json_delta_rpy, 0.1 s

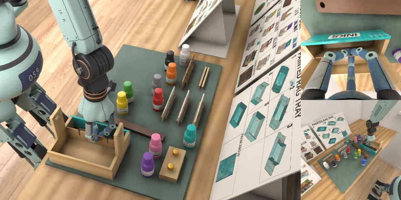R 388 -224 58, -2 -8 -100, 79 -62 3, 3, tips 0 -8 146, 8 3 145, -9 7 147. Base. Camera 676 -772 821, -17 68 -72, 97 26 2

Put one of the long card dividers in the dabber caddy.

{"arm": {"grip": 0.04, "thumb": {"thumb_x": 0.0, "thumb_y": -2.9, "thumb_z": -0.8}, "index": {"index_x": 2.0, "index_y": 1.0, "index_z": -1.0}, "middle": {"middle_x": -2.1, "middle_y": 0.9, "middle_z": 1.0}}}
